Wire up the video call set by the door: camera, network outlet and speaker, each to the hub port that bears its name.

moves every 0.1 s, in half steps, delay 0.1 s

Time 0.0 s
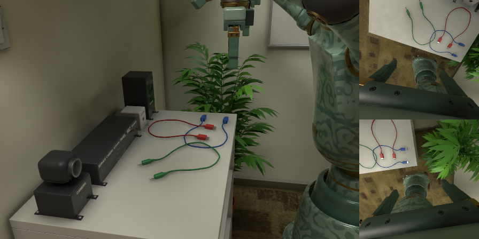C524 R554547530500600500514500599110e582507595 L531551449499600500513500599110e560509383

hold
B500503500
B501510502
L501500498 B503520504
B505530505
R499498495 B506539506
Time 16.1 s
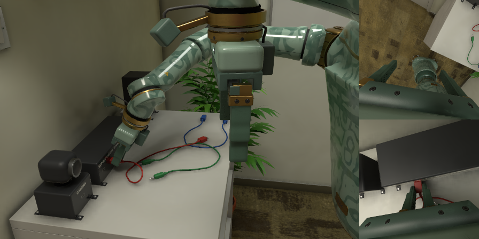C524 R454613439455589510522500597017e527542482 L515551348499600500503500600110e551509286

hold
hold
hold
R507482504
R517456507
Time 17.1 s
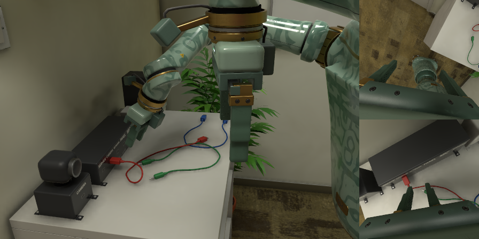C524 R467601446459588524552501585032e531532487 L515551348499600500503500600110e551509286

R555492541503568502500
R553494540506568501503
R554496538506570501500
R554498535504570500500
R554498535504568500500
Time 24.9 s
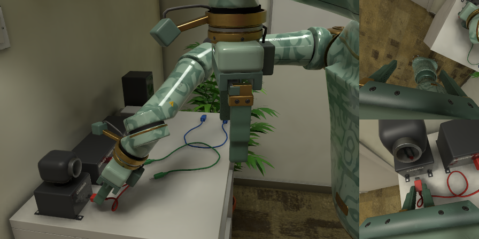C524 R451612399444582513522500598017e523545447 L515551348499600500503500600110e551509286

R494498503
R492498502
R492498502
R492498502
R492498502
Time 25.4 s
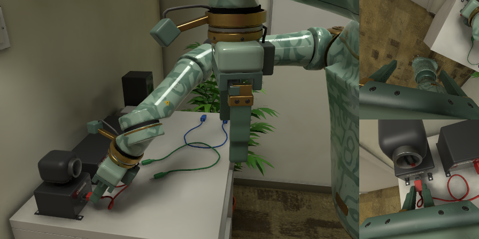C524 R449612400444582513522500598017e523546447 L515551348499600500503500600110e551509286

R490500501
R489498503
R486498504
R481500505
R478500506
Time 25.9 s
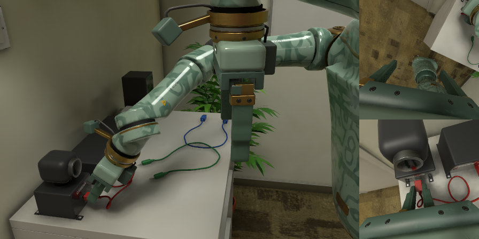C524 R447612400445583513522500597017e523547445 L516551348499600500503500600110e551509286

R475500507
R473500507
R468500507
R502502501501500503500
hold
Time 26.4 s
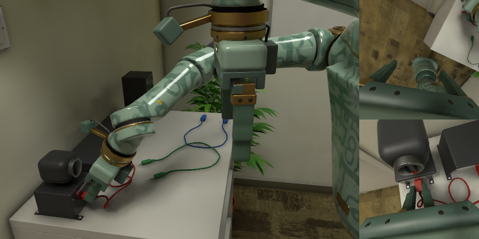C524 R446612401446583513522500597017e524548444 L516551348499600500503500600110e551509286

R503500499
hold
hold
hold
R503498499499500502500
R504498500
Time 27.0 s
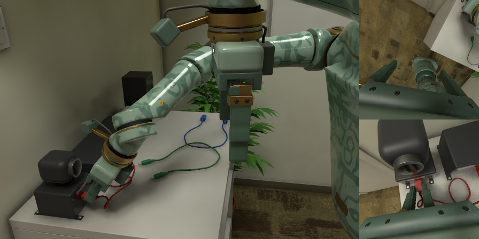C524 R446612401445583513523500597017e523547445 L515551348499600500503500600110e551509286

hold
R504498500500500500500
hold
hold
R504498500500500500500
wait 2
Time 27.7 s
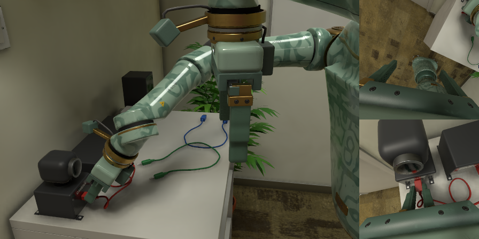C524 R446612401444582512522500597017e523547446 L515551348499600500503500600110e551509286

R502498501500500500500 Le506490501
hold
hold
hold
R502498501500500500515
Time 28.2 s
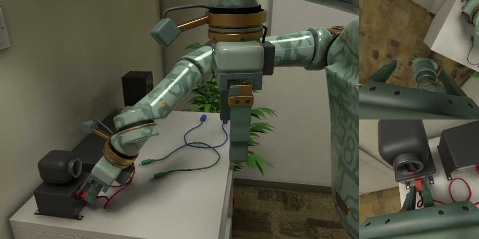C524 R446612401444582512522501597017e523547445 L515551348499600500503500600110e552508286

hold
hold
hold
R505488503
R514460508
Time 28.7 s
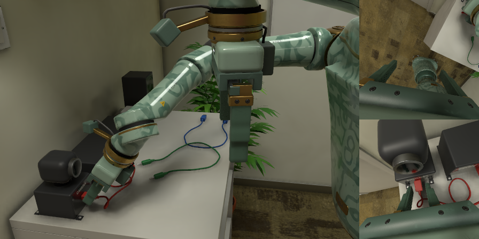C524 R446612401444582512522500597032e523547446 L515551348499600500503500600110e552508286

R526442524501496498500
R542446552500484496500
R553458576498474492503
R555474589498466487500
R556490592501460487500
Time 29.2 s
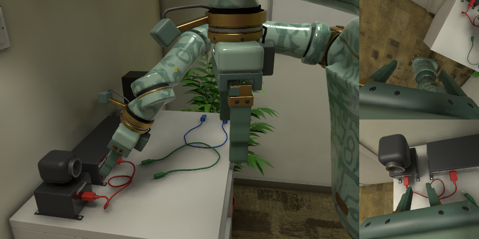C524 R456599414446584504508500600035e524534465 L515551348499600500503500600110e552508286

R553500592501458487500
R551508596501458487503
R549520597501460489500
R545530588503466490500
R535540568502478492500
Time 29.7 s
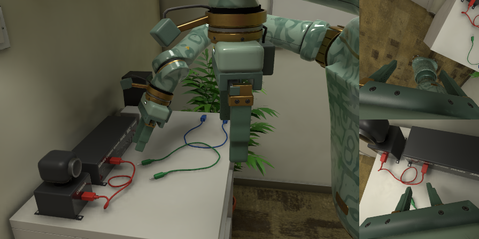C524 R470602439457589486470500595038e537533498 L515551348499600500503500600110e552508286

R523538545500488496500
R510522522
R503504506501500498503
hold
hold
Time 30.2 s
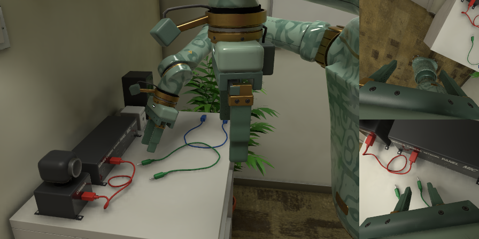C524 R474608447461591484462501593041e543536507 L515551348499600500503500600110e552508286

hold
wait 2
R498518499502496501486
R497538498501492503500
R498544496
R499540497500496500500
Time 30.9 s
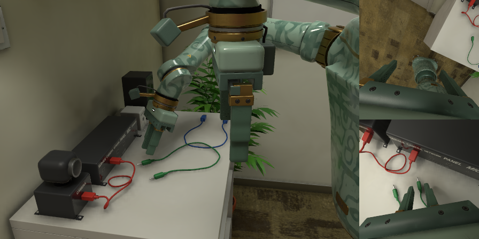C524 R473612447461591483460500592027e542539506 L515551348499600500503500600110e552508286

R500530500
R502520501
hold
hold
hold
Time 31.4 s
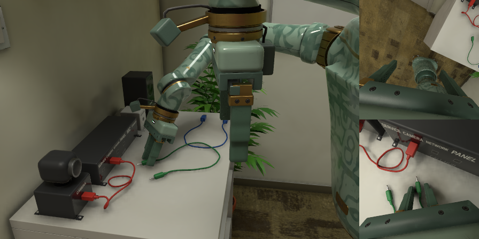C524 R473619447461591483458500591027e540542505 L515551348499600500503500600110e552508286

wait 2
R504500500500500500473
R506498501
hold
R500498500
hold
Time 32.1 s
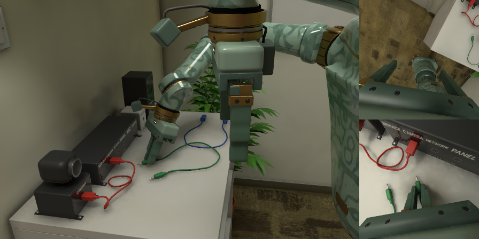C524 R474619447461591483458500591011e541542506 L515551348499600500503500600110e552508286

R500494500
R501468503500504500500
R503442511500508500500
R509434533500522500500
R512438560499538502500
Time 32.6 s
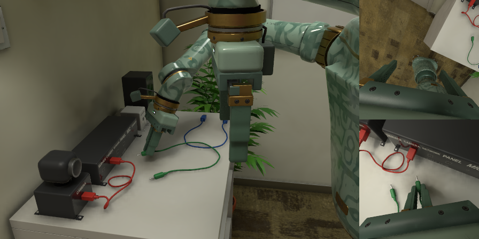C524 R474611449460590484463500593011e542539507 L515551348499600500503500600110e552508286

R513460579499548502500
R510488588500552500500
R503510592502552501500
R493526588502548501500
R482538568502536501500
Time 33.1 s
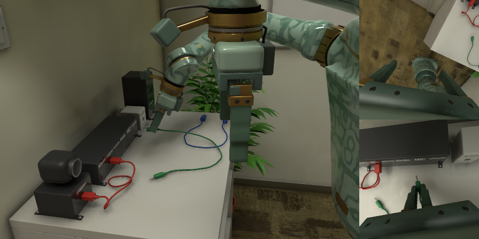C524 R476606472456590504508500600011e552535515 L515551348499600500503500600110e552508286

R473540544502520501500
R480524519
R494506506499502502500
hold
hold
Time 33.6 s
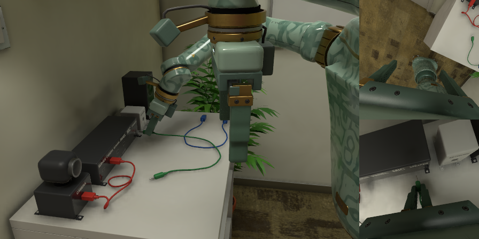C524 R472613480457590510522500597011e551539515 L515551348499600500503500600110e552508286

R501500498
hold
hold
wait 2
R500498504
R498498508
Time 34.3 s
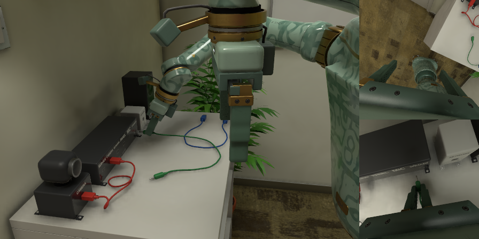C524 R472613480457590510522500598011e551540516 L515551348499600500503500600110e552508286

R497500510
R500500509501500498500
R498500508
R495498509
R493498508
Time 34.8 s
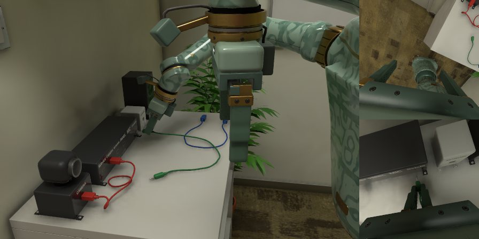C524 R471613482457590510522500598011e551540516 L515551348499600500503500600110e552508286

R493498505
R493500501
R493500501
R492498502
R492498502
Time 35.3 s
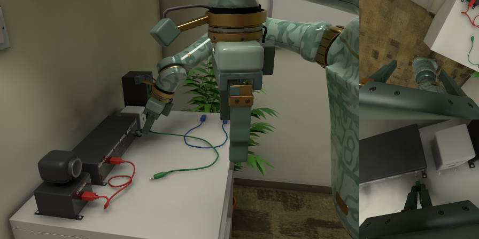C524 R469613484457590510522500598011e550540515 L515551348499600500503500600110e552508286

R490498501
R489498503
R485500503
R487500502
R488500500
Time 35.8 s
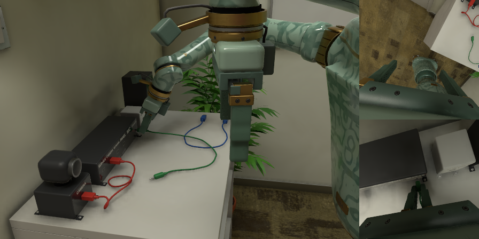C524 R466613485458590510523500597011e549540514 L515551348499600500503500600110e552508286

R486500501
R483500502
R479500504
R480500503
R477500503
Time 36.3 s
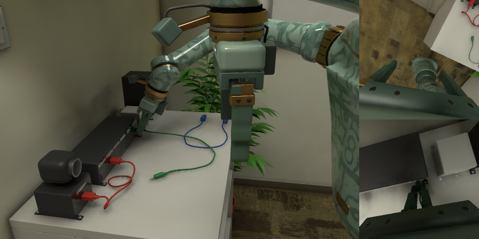C524 R465613485459591510523500597011e547540513 L515551348499600500503500600110e552508286

R472500505
R496502500499500502500
R496502500501500505500
hold
hold
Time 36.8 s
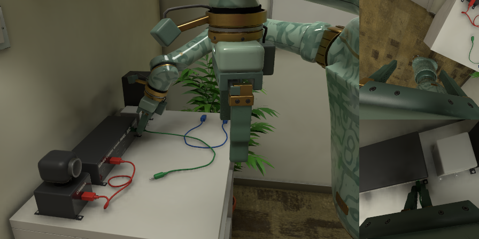C524 R465613485459591510523499597011e547540513 L515551348499600500503500600110e552508286

hold
R494500499499498502500
R495500497500498504500
R499500497
R502500497
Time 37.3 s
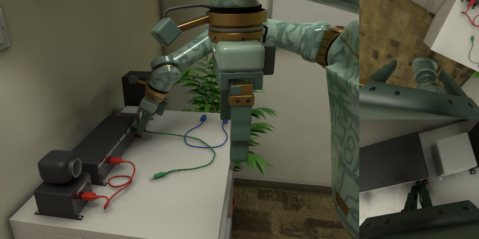C524 R465613485458590510523499597011e548540513 L515551348499600500503500600110e552508286

hold
R503498495
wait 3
R501498498500500500500
hold
hold
